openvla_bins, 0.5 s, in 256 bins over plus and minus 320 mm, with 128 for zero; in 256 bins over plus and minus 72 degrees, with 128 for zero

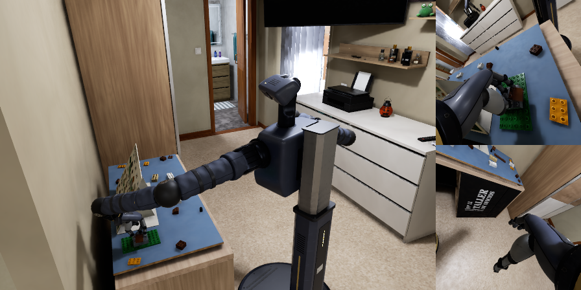R 336 5 1808, 4 92 40, -94 -9 32, 96, tips 15 -12 123, 21 106 124, 4 106 125, -13 107 122, -28 104 102. L -342 384 1278, 9 91 41, -76 33 -56, 8, tips 8 -34 122, 31 -67 127, 6 -47 122, -10 -43 56, -22 -42 51. Base. Camera 1681, -5 -91 -40

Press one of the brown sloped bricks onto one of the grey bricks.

128 128 128 128 128 128 255 128 128 128 128 128 128 128 128 128 128 128 128 128 128 128 142 117 133 128 128 128 1 128 128 128 128 130 127 128 128 128 128 128 128 128 128 128 128 128 128
